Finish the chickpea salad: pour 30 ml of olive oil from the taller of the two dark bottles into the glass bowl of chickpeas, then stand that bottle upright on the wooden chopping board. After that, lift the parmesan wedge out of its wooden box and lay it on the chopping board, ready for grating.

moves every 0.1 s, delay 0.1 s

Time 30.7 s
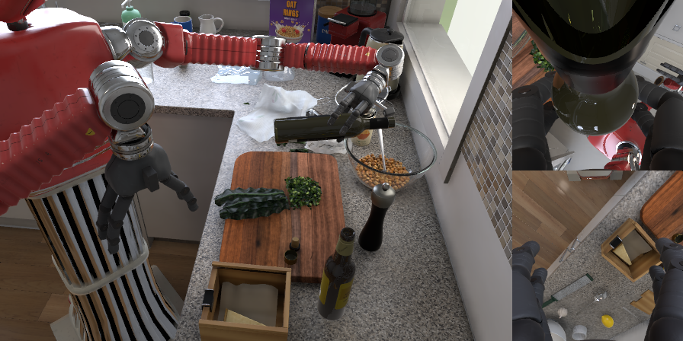C541 R456630369500600500578500563126t518426647i518574647m482574647r482426647e386605342 L552655468438549438493418443036t518525645i518473645m482461647r482534646e508630525

hold
hold
hold
hold
L497496500
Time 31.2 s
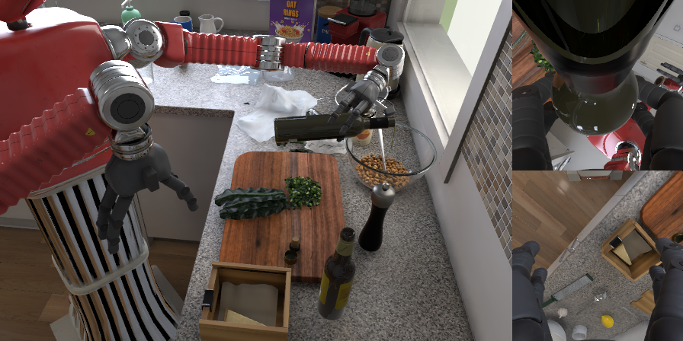C541 R456630369500600500578500563126t518426647i518574647m482574647r482426647e386605342 L552655468438549439493419442036t518525645i518473645m482461647r482534646e508629525

hold
hold
hold
hold
hold
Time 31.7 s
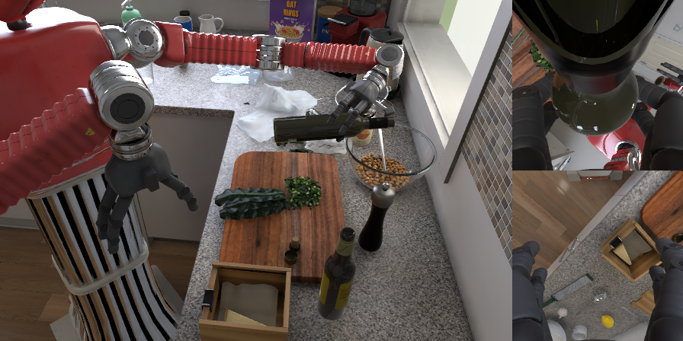C541 R456630369500600500578500563126t518426647i518574647m482574647r482426647e386605342 L551654468438549439493419442036t518525645i518473645m482461647r482534646e508629526

hold
hold
hold
hold
hold
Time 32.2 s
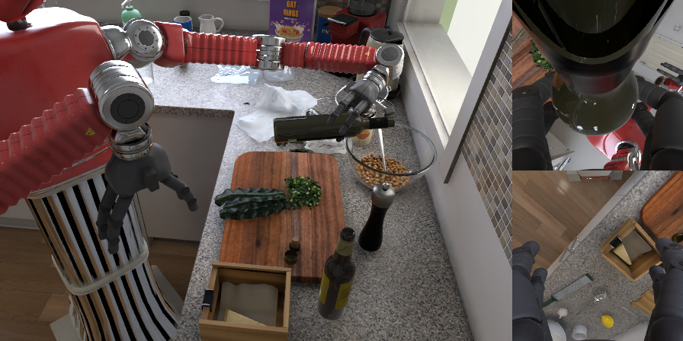C541 R456630369500600500578500563126t518426647i518574647m482574647r482426647e386605342 L551654468438549439493419442036t518525645i518473645m482461647r482534646e508629526

hold
hold
hold
hold
hold
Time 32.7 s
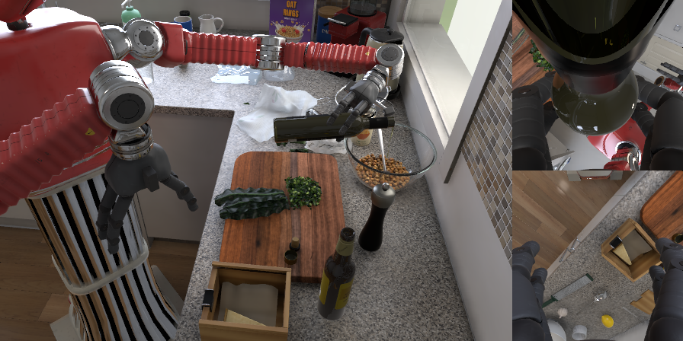C541 R456630369500600500578500563126t518426647i518574647m482574647r482426647e386605342 L551654468438549439493419442036t518525645i518473645m482461647r482534646e508629526

hold
hold
hold
hold
hold
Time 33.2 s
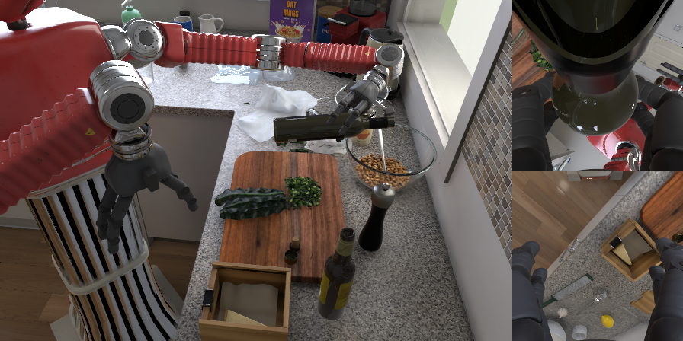C541 R456630369500600500578500563126t518426647i518574647m482574647r482426647e386605342 L551654468438549439493419442036t518525645i518473645m482461647r482534646e508629526

hold
hold
hold
hold
hold
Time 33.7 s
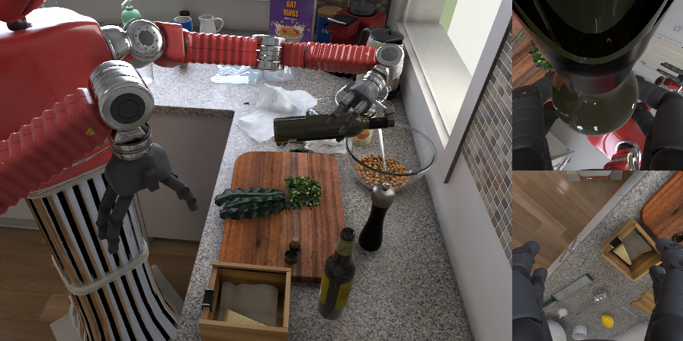C541 R456630369500600500578500563126t518426647i518574647m482574647r482426647e386605342 L551654468438549439493419442036t518525645i518473645m482461647r482534646e508629526

hold
hold
hold
hold
hold
